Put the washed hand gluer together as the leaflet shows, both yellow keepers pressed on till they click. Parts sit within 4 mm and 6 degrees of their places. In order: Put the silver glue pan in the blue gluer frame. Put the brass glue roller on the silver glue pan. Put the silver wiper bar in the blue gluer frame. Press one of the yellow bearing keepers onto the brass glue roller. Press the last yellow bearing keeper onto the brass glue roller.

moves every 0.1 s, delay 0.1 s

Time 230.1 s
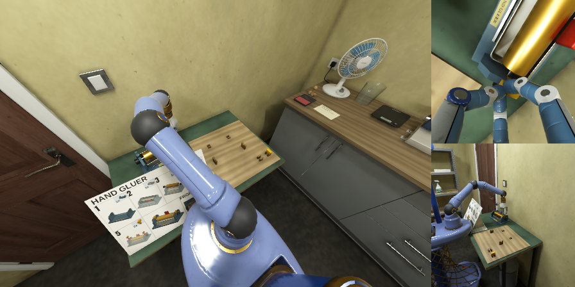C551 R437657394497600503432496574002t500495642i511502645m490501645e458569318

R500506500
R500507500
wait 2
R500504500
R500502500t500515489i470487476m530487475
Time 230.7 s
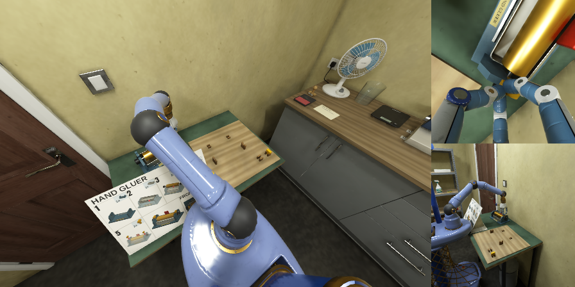C551 R437658394497600503433496574002t500495642i511501645m490501645e458569318

Rt500508494i478492485m522491484
Rt500493501i496501497m504502496
R500501500t500482504i509509501m490510501
R500501500t500481505i512511502m487511502
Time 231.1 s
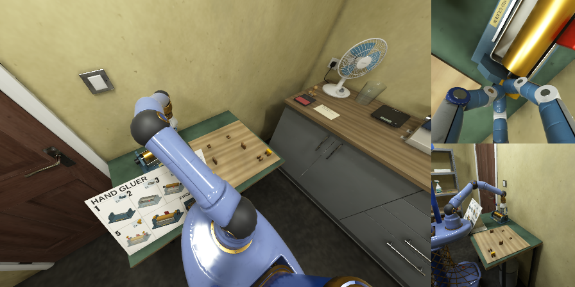C551 R437658394497600503432496574003t500494642i511501644m489501645e459569318

Ri513512504m486513503
Ri506506502m494506502
Ri501502501
R500499500m501500500
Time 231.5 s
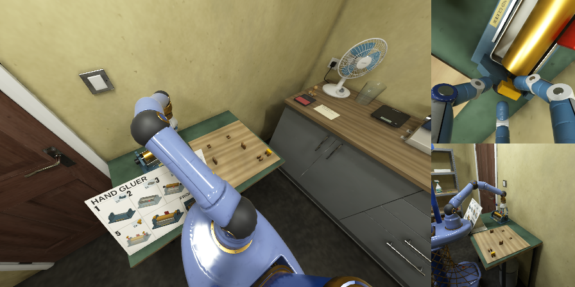C551 R437658393497600503432496574035t500475646i523513647m477513647e458569318

R500493500m501499500
R501486500
R507481499e503492495
R516480498
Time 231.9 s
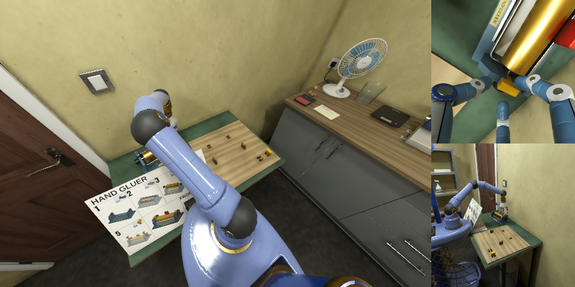C551 R437655393497600503432496574034t500475647i522513647m478513647e459568317

R531485497500501500500
R545493496
R553500494499502500500
R554504493499502499500
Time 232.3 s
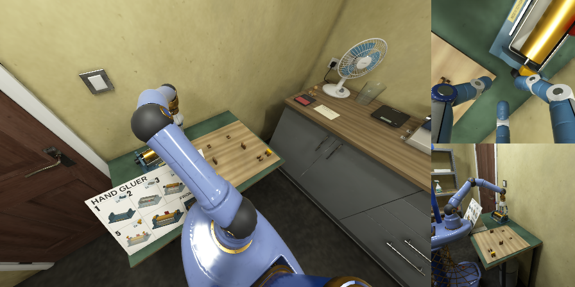C551 R449649392497600503433496574034t500475647i522513647m478512647e464561315

R555505494499502499500e516488501
R555505494e515490502
R555505494500502499500
R555505494500502499500
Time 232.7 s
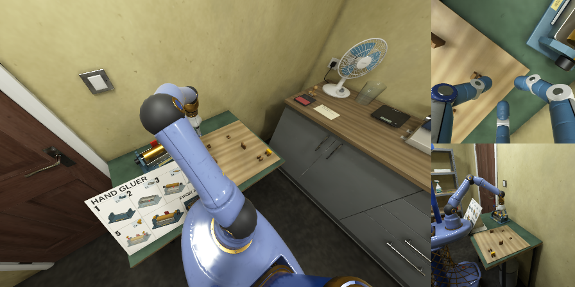C551 R472651390497600502435496576034t500475647i522513647m478512647e471555315

R555505494499502499500
R555505494499503499500
R555506494499503498500
R554505494e516499511
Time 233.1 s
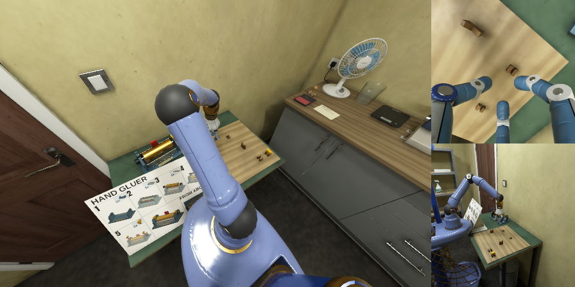C551 R496654388497600502438497578034t500475647i522513647m478512647e480551318

R554505494500502499500e517500512
R555506493500503499500
R555505494
R555505494499502499500
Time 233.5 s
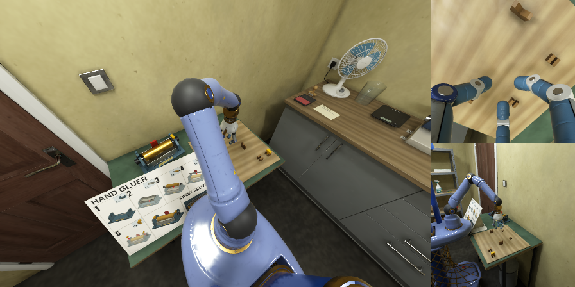C551 R519657385499600502440498580034t500475647i522513647m478512647e488551323

R554505494499502499500
R554506493500502499500e523507517
R554506493500502499500
R554506494500502499500
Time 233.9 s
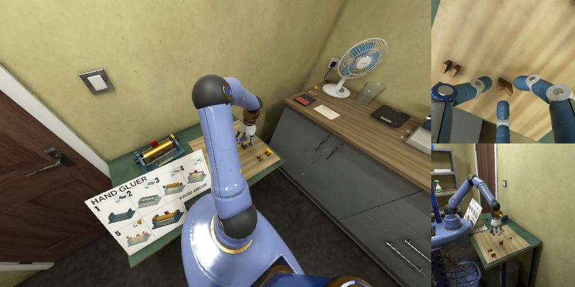C551 R542659383499600501442499582034t500475647i522513647m478512647e499553330

R555505494500502499500
R555506494500502499500
R550508494
R545510495500501500500e526516514
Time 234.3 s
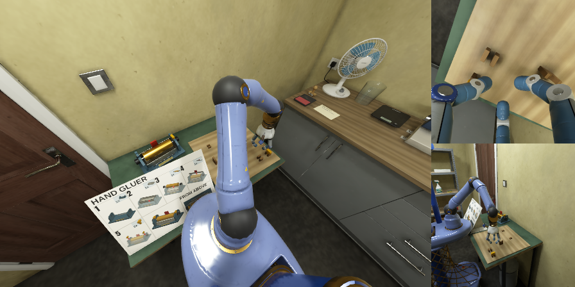C551 R565661381500600501445499583034t500475647i522513647m478512647e511557337

R531511496e518514511
R517510498500501499500e511509507
R506506499
hold
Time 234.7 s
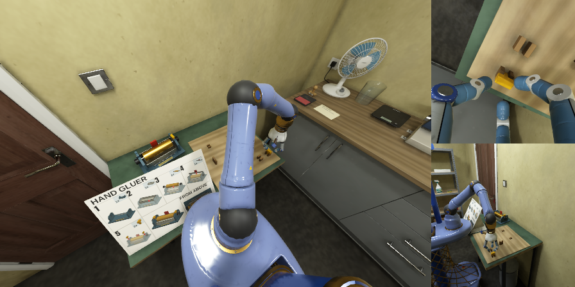C551 R579666379500600500446500584034t500475647i522513647m478512647e520562342

R500500500
hold
R500500500
R500504500
R500508499
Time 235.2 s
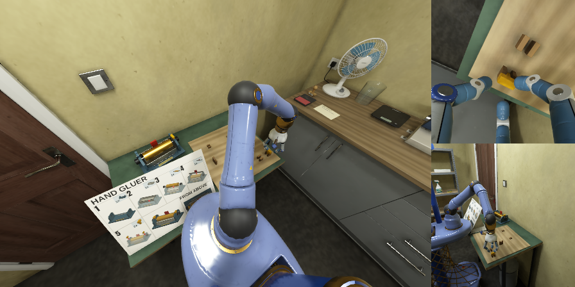C551 R579666379500600500446500584034t500475647i522513647m478512647e520562342

R501513499
R501515499
R500513500
R499509500
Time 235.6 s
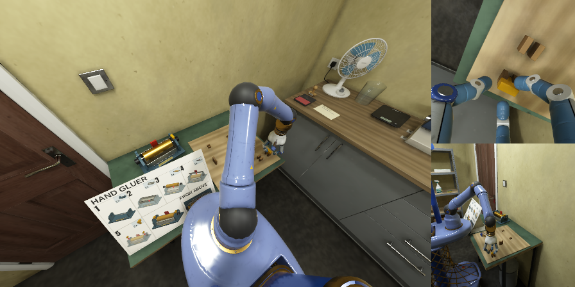C551 R580671379500600500446500584034t500475647i522513647m478512647e522564344

R500505500
hold
hold
Rt500503500i497498500m503498500
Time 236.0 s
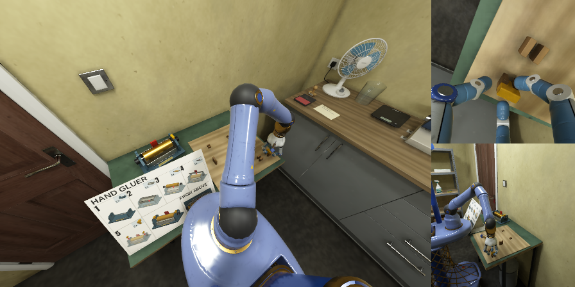C551 R580674379500600500446500584034t500475647i522513647m478512647e522566345

Rt500505500i495497500m505497500
Rt500505500m505497500
Rt500505500i495497500m505497500
Rt500505500i495497500m505497500
Rt500505500i495497500m505497500
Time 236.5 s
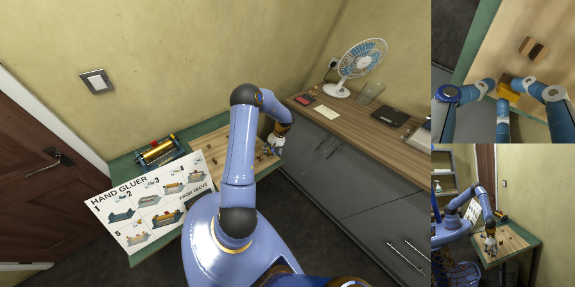C551 R580674379500600500446500584023t500480647i517510647m483510647e522566345

Rt500505500i495497500m505497500
Rt500505500m503498499
Rt500505500i499500499m501500499
Rt500504498i491496496m509496496
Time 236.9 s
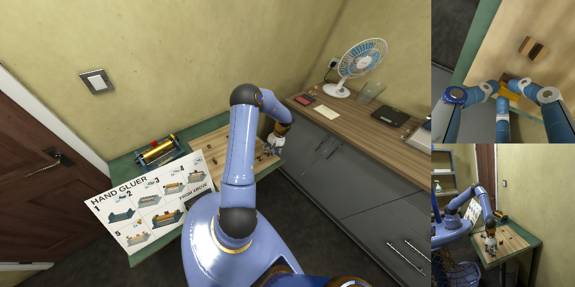C551 R580674379500600500446500584014t500486647i514507648m486507648e522566345

Rt500514492i479488487m522488487
Rt500522485i468482475m532482475
R500499500t500524483i466481471m534481472
R500493500t500523484i466482472m533482473
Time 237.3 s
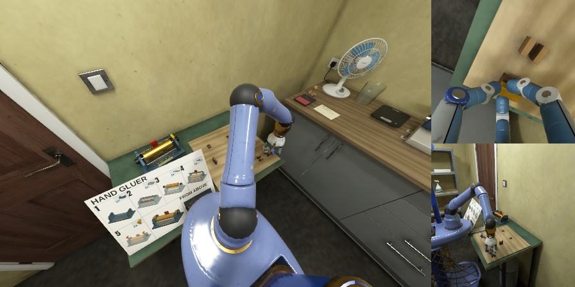C551 R580674379500600500446500584009t500489646i512506647m488506647e522566345

R500485500t500522485m533483473
R497472500
R492462501e487483487
R478461501500499501500e479480483
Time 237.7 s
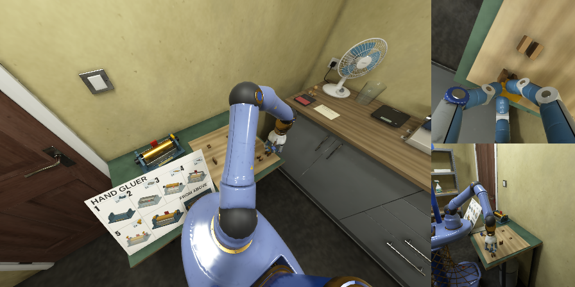C551 R579668379500600500446500584008t500490645i512506646m488506646e521562342

R464466501
R453475501499499500500
R448483501499499500500
R445490501t500521486i466483472
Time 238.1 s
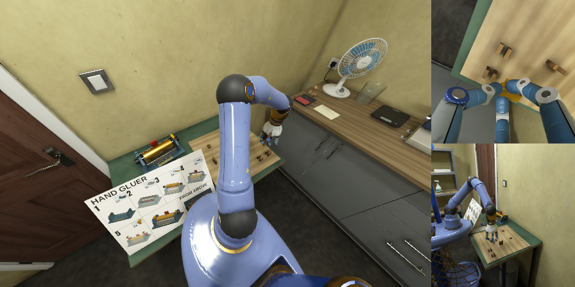C551 R566653379500600501445499583008t500490645i512506646m488506646e510553333

R444495501499499500500e471490480
R444497501500498500500e472492482
R444497501500498501500e475493482
R444497500
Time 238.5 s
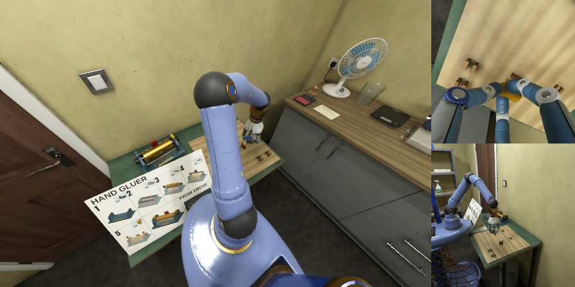C551 R543651379501600501443500582008t500490645i512506646m488506646e498548324

R444498499499499501500
R444498499499498500500i466484472m534484472
R445498498500498500500
R445498496500498501500e481499481
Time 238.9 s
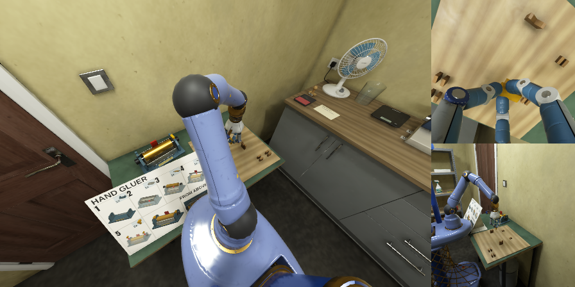C551 R519650379501600500442500581008t500490645i512506646m488506646e489546316

R445498495500498501500e481500483
R445497495e482500484
R445497494500498501500e484501484
R445498492
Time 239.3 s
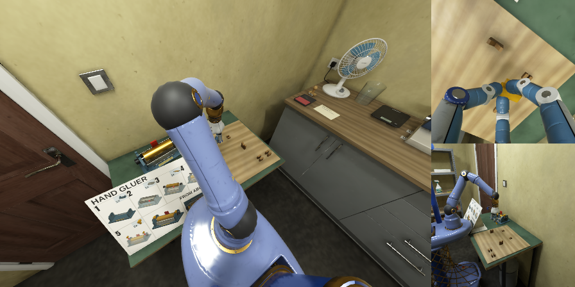C551 R496649377501600500440500580008t500490644i512506646m489506646e481546308

R445498491500498501500
R445498491t500521487i465485472
R444498491500498501500
R445498490e481508488
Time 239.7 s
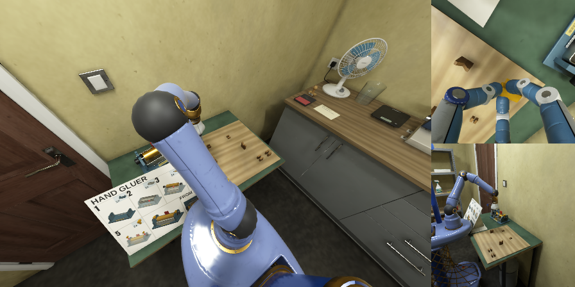C551 R472648373500600500438500578008t500490645i512506646m489506646e474547302

R446498490500498500500e479510489
R445498490500498500500e480511491
R445498490500498501500e482511493
R446498490e482513494
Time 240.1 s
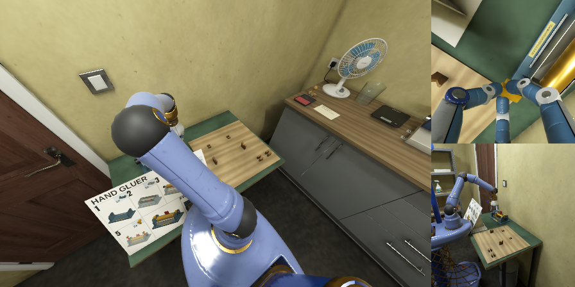C551 R449647369501600500436500577008t500490645i512506646m488506646e466551297

R446498490500499501500e482515495
R445498490500498501500e481517497
R446498490t500520487i464484471m535485472
R446499490500499501500
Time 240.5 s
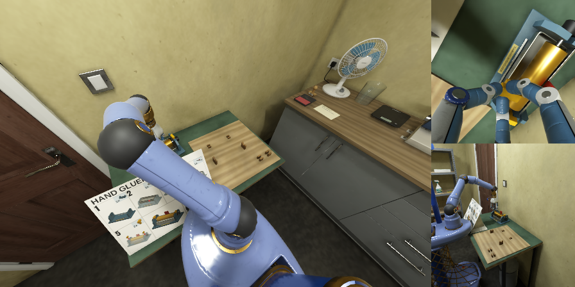C551 R426646364501600500434500575008t500490645i512506646m488506646e458557294

R446500491500499501500
R452505492
R461510493500499501500
R477513496
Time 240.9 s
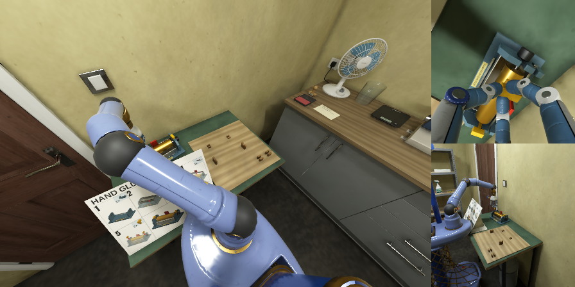C551 R404646360501600500433500575008t500490645i512506646m489506646e450567296

R490513499
R498508500
Rt500519488i464485470m535484471
hold
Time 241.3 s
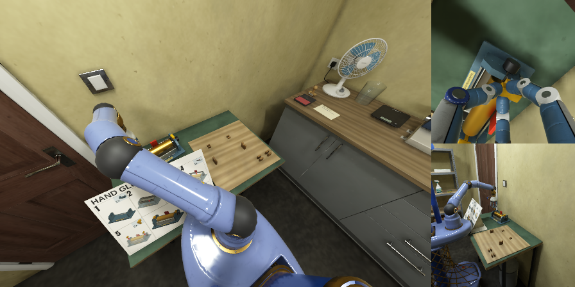C551 R397651358500600500433500574008t500490645i512506646m489506646e447571297

hold
hold
R501500500501500501500
R502500500502501501500
R502500500503501501500e498499491
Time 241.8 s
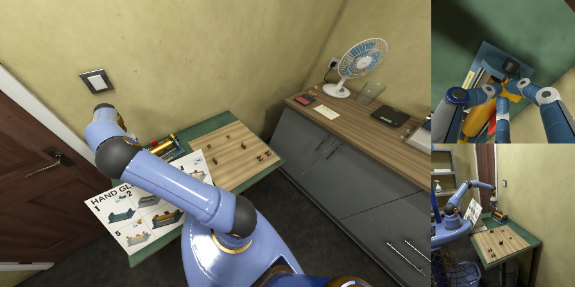C551 R397651358499600501433499574008t500490645i512506646m488506646e447571296

R501501500503501500500e498499491
R501503500503500500500e499499494
R501507500
R501510500t500518489m536485471
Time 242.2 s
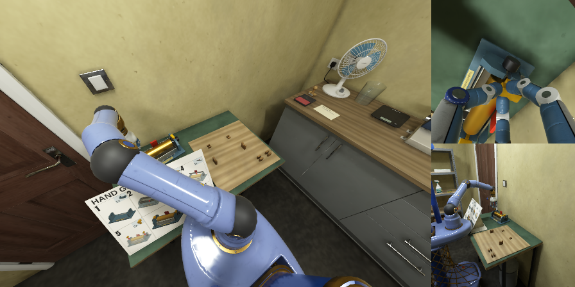C551 R398652358499600505434496575008t500490645i512506646m488506646e447570294

R500512500
R500512500
R501510500
R501508500
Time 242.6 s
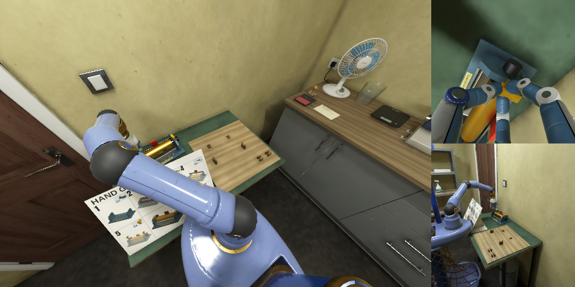C551 R398656358499600505434495575008t500490645i512506646m489506646e446572294

R500507499
R500506499
R501505500
hold
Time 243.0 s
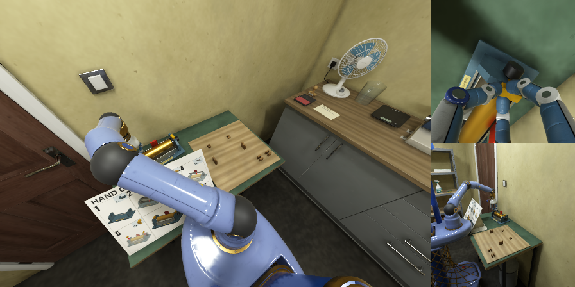C551 R398659358498600505434495575008t500490645i512506646m489506646e445572294

R501504500
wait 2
R501502500
Rt500513493i471489480m528487481
R501501500t500505498i489496495m511496495
Rt500499500i500500501m500501500
Rt500499500i501500500m499501500
Rt500498499i501501499m499501499
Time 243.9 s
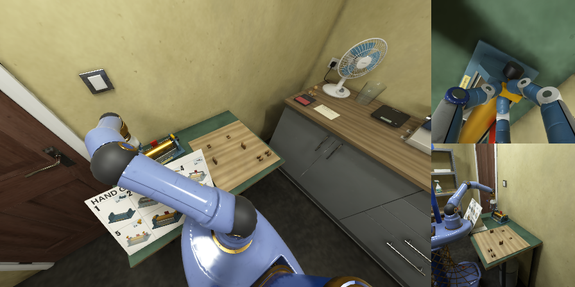C551 R398659358498600505434495575010t500489645i513507647m488507647e445572294

Rt500498500i501501499m499501500
Rt500494500i504503499m495503499
Rt500490502i508506500m491505500
Rt500490502m493504500
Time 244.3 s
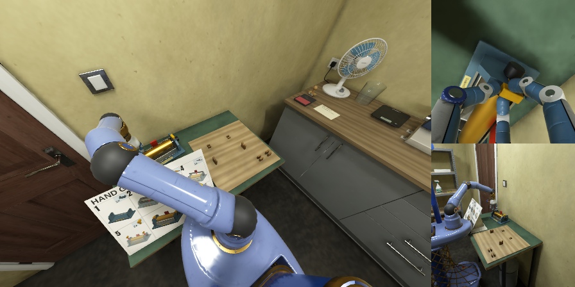C551 R398660358499600505434495575016t500487645i516508646m486508647e445573294

R500500500t500493501i504503500
hold
Rt500498500
R500498500
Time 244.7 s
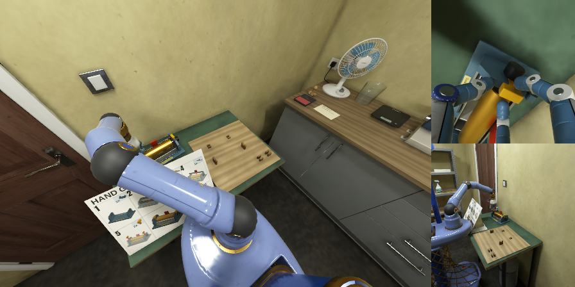C551 R398660358499600505434495575032t500477646i522512646m479512647e445573294

R500492500
R500483500
R500470500
R499459500
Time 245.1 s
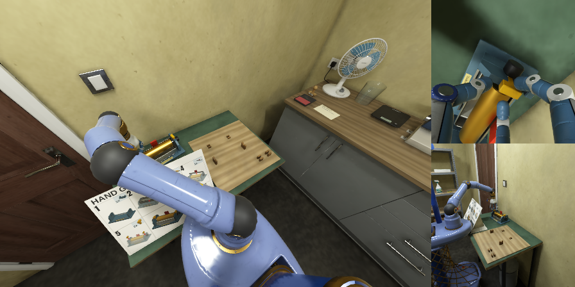C551 R398656358499600505433495575033t500476646i522512646m479512647e446571294

R500454500e508488497
R500456500
R499466500
R500477500
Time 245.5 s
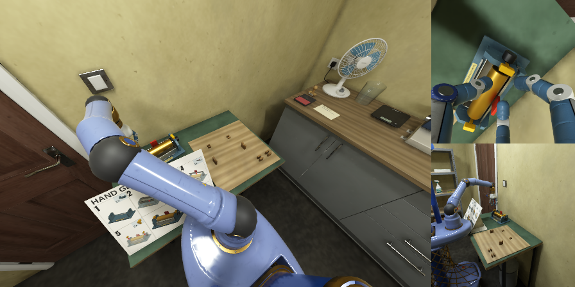C551 R398639358498600506434495575033t500476646i522512646m479512647e450566293

R500488500
R500496500
hold
hold
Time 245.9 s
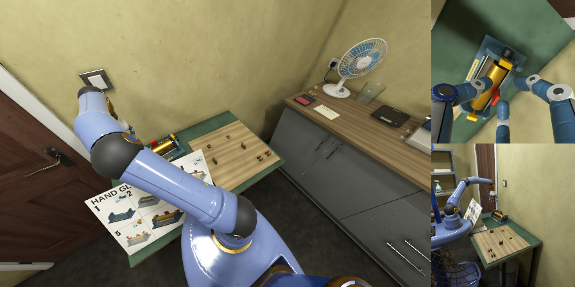C551 R398632358499600505434495575033t500476646i522512646m479512647e451564294

hold
hold
hold
hold
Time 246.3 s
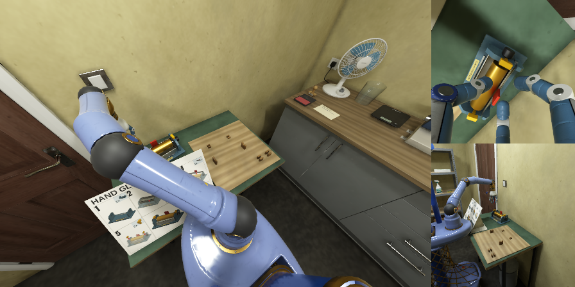C551 R398632358499600505434495575033t500476646i522512646m479512647e451565294

hold
hold
hold
hold
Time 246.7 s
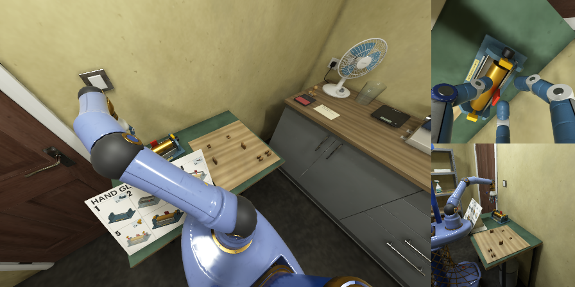C551 R398632358499600505434495575033t500476646i522512646m479512647e451565294

done
